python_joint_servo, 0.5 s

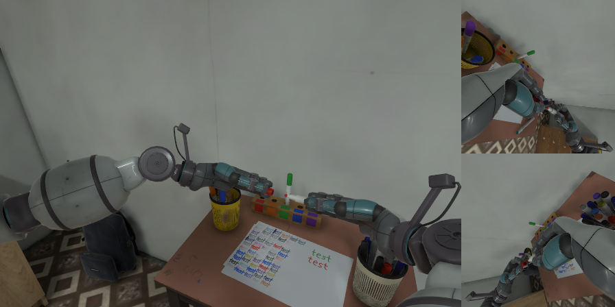R joints 18 26 -5 90 89 -66 43, 633 -178 250, -14 99 -8, 84 8 -54, 4, tips 22 45 153, 34 69 154, 9 71 154. L joints 14 18 -25 104 52 -38 82, 618 -54 245, 14 -99 -4, -82 -14 56, 4, tips 22 -44 153, 34 -65 154, 9 -72 156. Torso joints 560. Base. Camera 182 -328 595, 68 58 -45, 64 -77 -2
right.servo_j([0.311, 0.462, -0.081, 1.563, 1.546, -1.158, 0.757])
right.gripper.move(0.004)
right.move_thumb(0.022, 0.045, 0.153)
right.move_index(0.034, 0.069, 0.154)
right.move_middle(0.009, 0.071, 0.154)
left.servo_j([0.248, 0.319, -0.442, 1.807, 0.903, -0.659, 1.430])
left.gripper.move(0.004)
left.move_thumb(0.022, -0.044, 0.153)
left.move_index(0.034, -0.065, 0.154)
left.move_middle(0.009, -0.072, 0.156)
torso.move(0.560)
base.move(0.000, 0.000, 0.000)

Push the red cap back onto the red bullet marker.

right.servo_j([0.284, 0.451, -0.064, 1.587, 1.563, -1.145, 0.818])
right.gripper.move(0.000)
right.move_thumb(0.023, 0.055, 0.150)
right.move_index(0.032, 0.064, 0.152)
right.move_middle(0.009, 0.066, 0.151)
left.servo_j([0.247, 0.320, -0.436, 1.816, 0.934, -0.657, 1.435])
left.gripper.move(0.000)
left.move_thumb(0.022, -0.057, 0.150)
left.move_index(0.032, -0.060, 0.153)
left.move_middle(0.009, -0.063, 0.152)
